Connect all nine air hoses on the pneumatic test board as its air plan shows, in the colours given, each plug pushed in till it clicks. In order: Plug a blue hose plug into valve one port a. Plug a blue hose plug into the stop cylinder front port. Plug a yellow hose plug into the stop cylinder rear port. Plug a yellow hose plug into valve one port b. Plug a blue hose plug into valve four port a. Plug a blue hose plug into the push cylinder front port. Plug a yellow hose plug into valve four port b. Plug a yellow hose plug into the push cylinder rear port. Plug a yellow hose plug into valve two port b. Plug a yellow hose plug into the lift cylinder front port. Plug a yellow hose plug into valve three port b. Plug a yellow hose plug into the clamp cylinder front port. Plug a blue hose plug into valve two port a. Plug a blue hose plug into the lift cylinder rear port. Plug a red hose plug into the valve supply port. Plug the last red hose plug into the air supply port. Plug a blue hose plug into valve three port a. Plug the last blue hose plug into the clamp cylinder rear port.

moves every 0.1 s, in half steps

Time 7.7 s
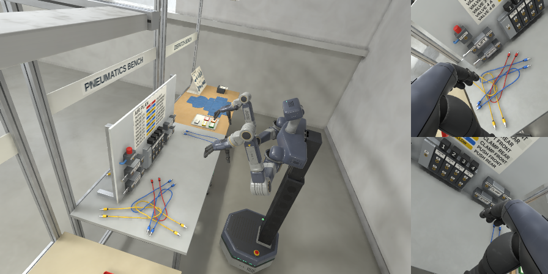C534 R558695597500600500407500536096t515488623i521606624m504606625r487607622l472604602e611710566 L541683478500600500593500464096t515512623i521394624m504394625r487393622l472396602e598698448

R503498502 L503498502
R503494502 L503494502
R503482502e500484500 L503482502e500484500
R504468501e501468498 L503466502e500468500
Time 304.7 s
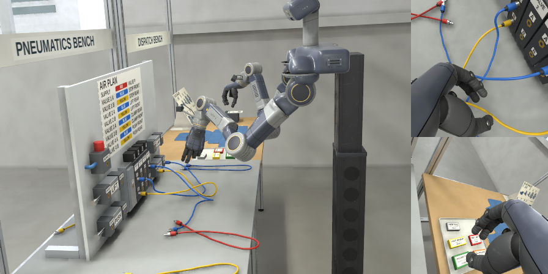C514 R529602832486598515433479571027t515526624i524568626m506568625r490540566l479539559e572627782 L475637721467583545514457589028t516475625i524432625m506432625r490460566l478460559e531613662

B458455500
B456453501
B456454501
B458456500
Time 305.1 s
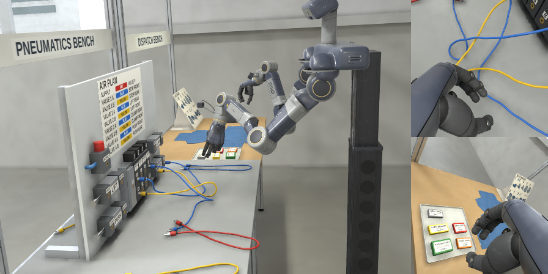C514 R551603850486598515433480571027t515526624i524568626m506568625r490540566l479539559e594627799 L497637739467583544514458590028t516475625i524432625m506432625r490460566l478460559e553613679

B462459500
B467464500
B473471500
B480479500
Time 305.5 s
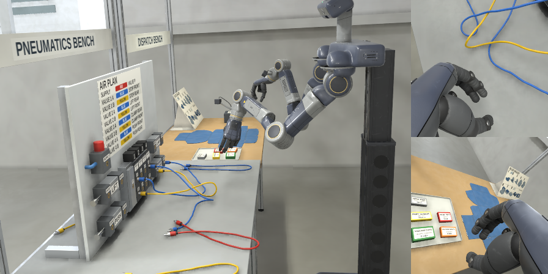C514 R569603864486598515433479571027t515526624i524568626m506568625r490540566l479539559e611627812 L515637752467583544514458590028t516475625i524432625m506432625r490460566l478460559e570613693

B488487500
hold
hold
hold
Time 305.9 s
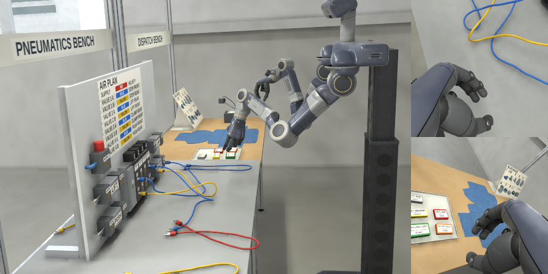C514 R572603866486598515433479571027t515526624i524568626m506568625r490540566l479539559e615627815 L518637755467583544514458590028t516475625i524432625m506432625r490460566l478460559e574613695

hold
hold
hold
hold
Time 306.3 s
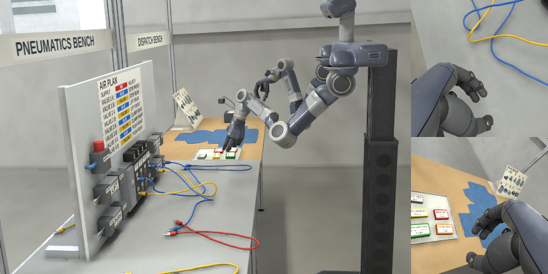C514 R572603866486598515433479571027t515526624i524568626m506568625r490540566l479539559e615627815 L518637755467583545514458590028t516475625i524432625m506432625r490460566l478460559e574613695

hold
hold
hold
L507504454496504499500
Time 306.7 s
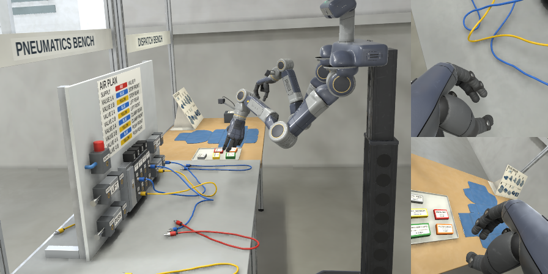C514 R571603866486598515433479571027t515526624i524568626m506568625r490540566l479539559e615627815 L518637755467583545514458590028t516475625i524432625m506432625r490460566l478460559e574613695

L509510409491508498500
L509514391490508497500
L510514392490508497500e530522432
L509514394490508497500e532520433
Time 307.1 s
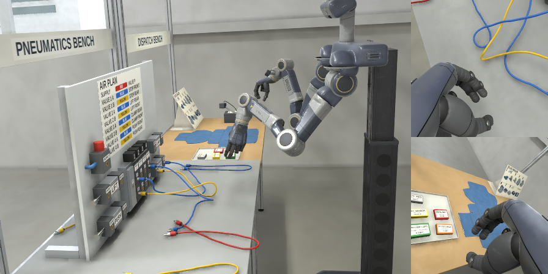C514 R572602866486598515433479571027t515526624i524568626m506568625r490540566l479539559e615627815 L519640733471587540518464591028t516475625i524432625m506432625r490460566l478460559e580619681

L508514395490508497500e536520439
L509514397490508497500e543518444
L509512397490508497500
L509512397488508498500
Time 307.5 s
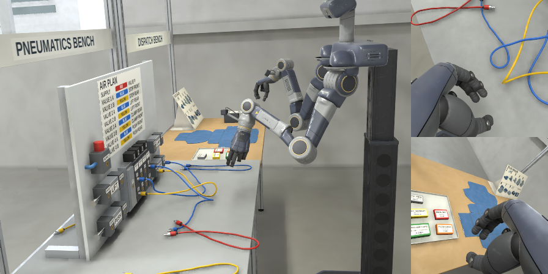C514 R571603866486598515433479571027t515526624i524568626m506568625r490540566l479539559e615627815 L521643711476590536524470592028t516475625i524432625m506432625r490460566l478460559e590624669

L509514397487508497500
L509514397488508498500e548510460
L509514397488508498500e547508461
L509514397490508497500e548508469
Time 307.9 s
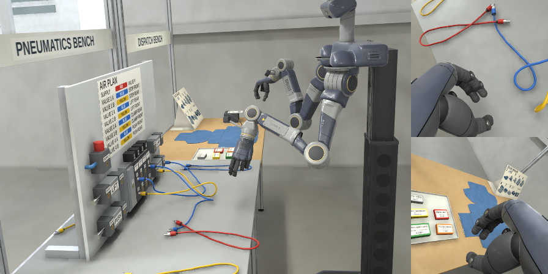C514 R571603866486598515433479571027t515526624i524568626m506568625r490540566l479539559e615627815 L523647688480593529529477593028t516475625i524432625m506432625r490460566l478460559e601627660

L509512397488508498500e547506474
L511514395488506498500e546504478
L509514397488506498500e542502480
L509512397488508498500e539500480
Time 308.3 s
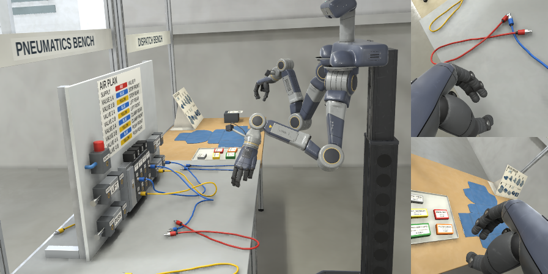C514 R572602866486598515433479571027t515526624i524568626m506568625r490540566l479539559e615627815 L524650664483596523534484593028t516475625i524432625m506432625r490460566l478460559e612628655

L509514397488508498500e535498482
L509514397488506498500e532498482
L509512397489506501500e530496483
L509512397489506501500e528494482
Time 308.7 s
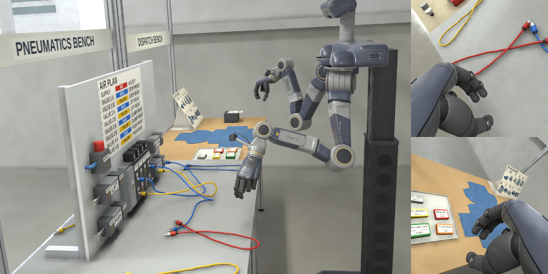C514 R571602866486598515433479571027t515526624i524568626m506568625r490540566l479539559e615627815 L526653641485598516539491591028t516475625i524432625m506432625r490460566l478460559e619627651

L511512398487506500500e522490479
L511514398488506498500e519488480
L510514400490506500500e515486479
L510512405489506501500e512486479
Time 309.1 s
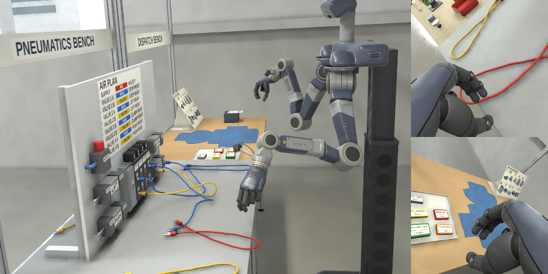C514 R571602865486598515433479571027t515526624i524568626m506568625r490540566l479539559e615627815 L528657619487599508544498590028t516475625i524432625m506432625r490460566l478460559e623624646

L509510417489506501500e509488479
L505504453
L504498485
hold
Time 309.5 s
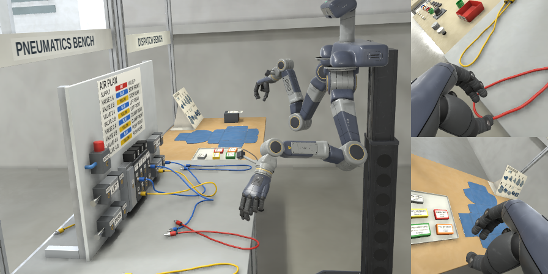C514 R571602865486598515433479571027t515526624i524568626m506568625r490540566l479539559e614627815 L529658607486599504547503588028t516475625i524432625m506432625r490460566l478460559e625623643

hold
hold
L502500501
L493512505t500497499m500501500
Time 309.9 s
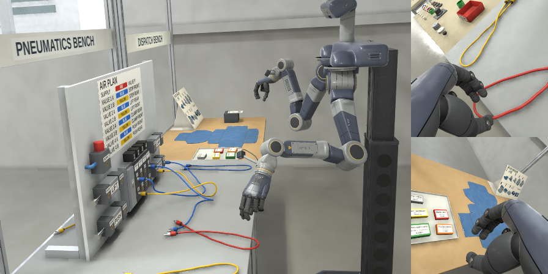C514 R571602865486598515433479571027t515526624i524568626m506568625r490540566l479539559e614627815 L529658607486599504546503589028t516475625i524432625m506432625r490460566l478460559e625623644

L477534512t500490498i499503499m500504499r500499498l501500499
L467550515t500496499i500501500m500501500r500499500l501501500
L467554515t500491498i500504499m500504499r500499498l500500499
L476550511t499504501i500500501m500499501r500500501l500500501
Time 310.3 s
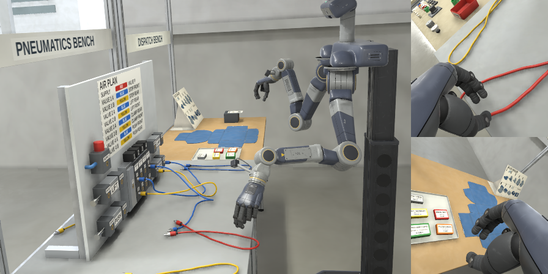C514 R571602865486598515433479571027t515526624i524568626m506568625r490540566l479539559e614627815 L524666609487599504546502589019t516468623i523434625m506434625r490459565l479461559e620623645

L488542506l500500501
L499532502i500499501
L502522501e498498499
L502514501
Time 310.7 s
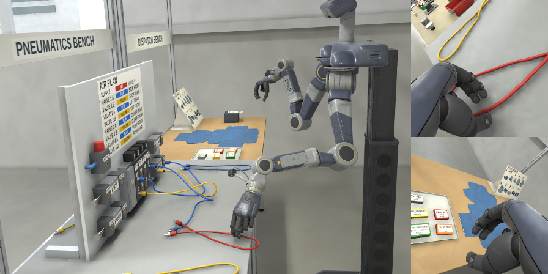C514 R572602865486598515433479571027t515526624i524568626m506568625r490540566l479539559e615627815 L521676610486599504546503589023t515472624i523434626m506434625r490460566l479461560e618624646

L503506500
hold
hold
Lt500495500i500506500m500505500
hold
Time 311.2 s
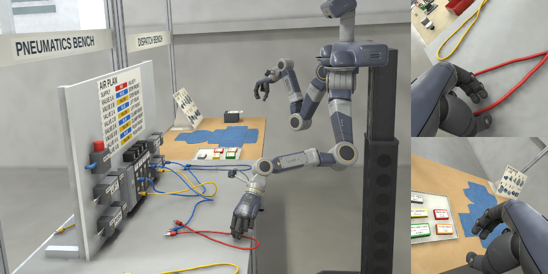C514 R571602866486598515433479571027t515526624i524568626m506568625r490540566l479539559e615627815 L521676610486599504546503589023t515472624i524434626m506434625r490460566l479461560e618624646

Lt500495500i500506500m500505500
Lt500496500i500506500m500505500
Lt500496500i500506500m500505500
Lt500496500i500506499m500505500
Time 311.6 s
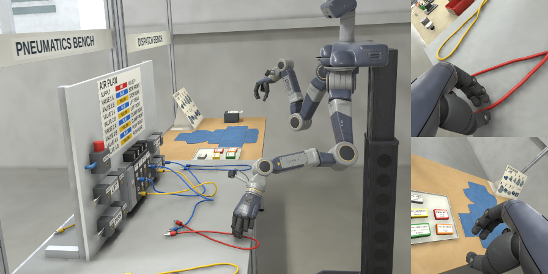C514 R571602865486598515433479571027t515526624i524568626m506568625r490540566l479539559e615627815 L521676610486599504546503589008t515465624i524443626m506441625r490460566l479461560e618624646

Lt500496500i500507499m500505500
Lt500496500i500506500m500504500
Lt500495500m500504500
Lt500494500i500505499m500505500
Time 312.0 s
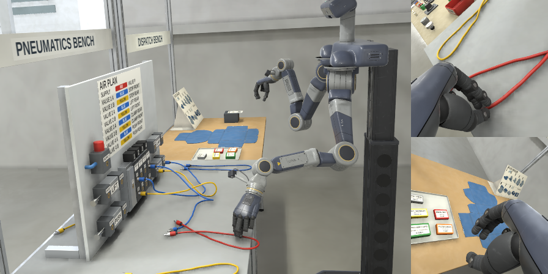C514 R572602865486598515433479571027t515526624i524568626m506568625r490540566l479539559e615627815 L521676610486599504546503589000t515463625i524449626m507445625r490460566l479461560e618624646

Lt500493500m500505500
Lt500491499m500506500
Lt500496498m500507499
Lt500489496i498504498m499505497
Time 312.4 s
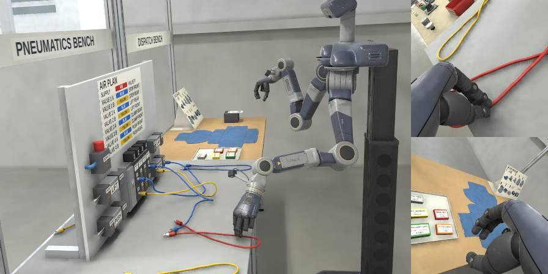C514 R572602866486598515433479571027t515526624i524568626m506568625r490540566l479539559e615627815 L521676610486599504546503589000t515461626i524452625m507448627r490460566l479461560e618624646

Lt501480493i497508497m498509495r500500497l500500498
Lt503470488i496511495m498512493
L503502503t503470487i496512494m498513492l501500497
L500502518500498500500i495510495r500500497l501499497
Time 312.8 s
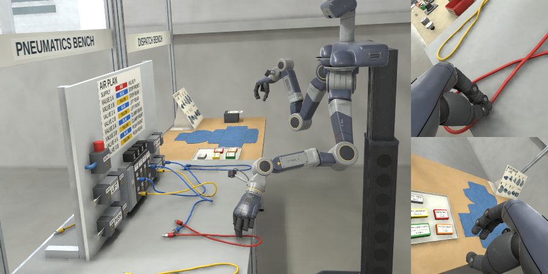C514 R572602866486598515433479571027t515526624i524568626m506568625r490540566l479539559e615627815 L521676610486599504546503589000t516458625i524455624m509449626r490460563l479461557e618624646

L496502543500496500500
L493502569500496500500t503471487r500500497l500500498
L491502591500494500500i495509496m496513493r500500497l500500498
L493502600500494500500l500500498e487514528
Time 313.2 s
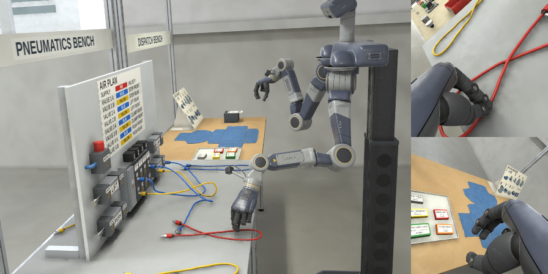C514 R571602865486598515433479571027t515526624i524568626m506568625r490540566l479539559e615627815 L519676624486599503543503590000t516458625i525455624m509448626r490460560l479460554e617627651

L496502603501494498500r500499497l500499498e487512526
L499502602501494498500l500499498e487512528
L505502602e489512530
L509502603502498501500r499499498e493512528
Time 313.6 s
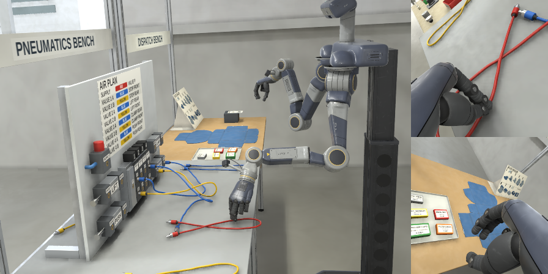C514 R571602866486598515433479571027t515526624i524568626m506568625r490540566l479539559e615627815 L519676645486599503540503592000t515457625i525455624m509448626r491459557l479459552e615630657

L513502604502498501500l500499499e491510526
L516502604500496500500r499499499
L516502601r500498499
L516502601501498498500
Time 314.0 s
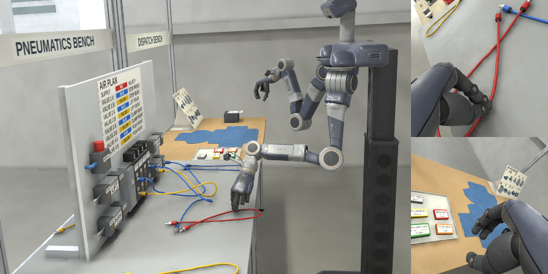C514 R572602866486598515433479571027t515526624i524568626m506568625r490540566l479539559e615627815 L521676667485599502538504593000t515458625i525455624m509448626r490458556l478458551e613632663

L516502601e471498520
L516502601e465496518
L516502601500498500500e458494523
L516502601e454494527
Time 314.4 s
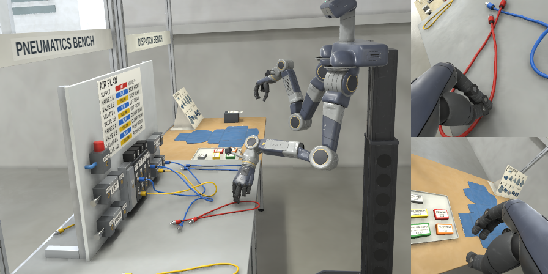C514 R572602866486598515433479571027t515526624i524568626m506568625r490540566l479539559e615627815 L525676689486599502536504593000t515457625i525455624m509448626r490457556l478458551e606631668

L515502602503498500500e451490532
L516502601e448488538
L518502602501498498500
L518502602
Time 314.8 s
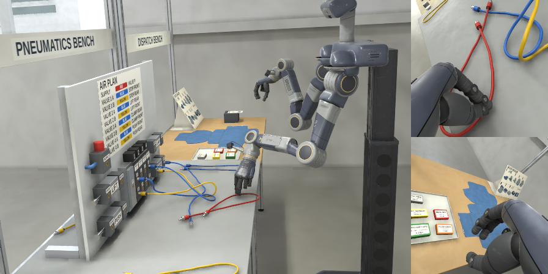C514 R572602866486598515433479571027t515526624i524568626m506568625r490540566l479539559e615627815 L528676710486599502534503594000t515457625i525455624m509448626r490457556l478458551e596629676

L515502602500498500500
L516502601
L518502602503498500500
L516502601503498500500e464472576
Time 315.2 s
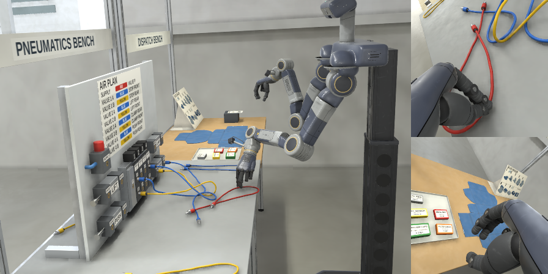C514 R572602866486598515433479571027t515526624i524568626m506568625r490540566l479539559e615627815 L530676729485599501533504594000t515457625i525455624m509448626r490457556l478458551e587625691

L516502601503498500500e467466582
L515502602503498500500
L518502602
L517502596501498498500
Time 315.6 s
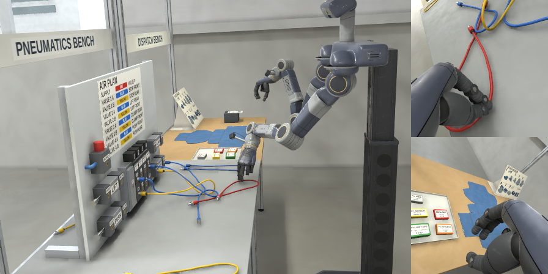C514 R572602866486598515433479571027t515526624i524568626m506568625r490540566l479539559e615627815 L533676751485599501531504595000t515457625i525455624m509448626r490457556l478458551e582617709

L515502589
L512502561
L508502525503500500500
hold
